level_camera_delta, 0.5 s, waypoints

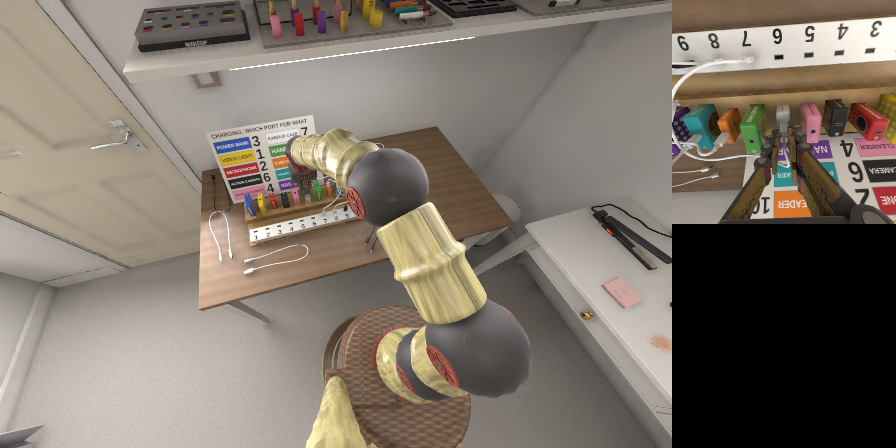R -123 719 595, -7 96 28, -97 0 -25, 11. Base. Camera 826, 0 86 51, 100 0 0

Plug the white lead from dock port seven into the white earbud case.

R500495500501500500491
